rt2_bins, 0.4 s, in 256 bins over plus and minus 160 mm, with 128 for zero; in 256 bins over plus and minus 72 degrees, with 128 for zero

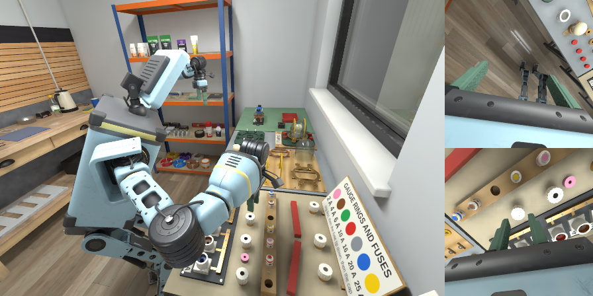R 429 -421 961, 0 1 -100, -79 -61 0, 34. L 479 282 1157, 0 0 -100, 0 -100 0, 110. Base. Camera 164 -874 1461, 30 83 -47, 93 -37 -6

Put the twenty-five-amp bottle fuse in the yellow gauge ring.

0 151 87 111 128 128 128 175 128 128 128 128 128 128 0 128 128 128
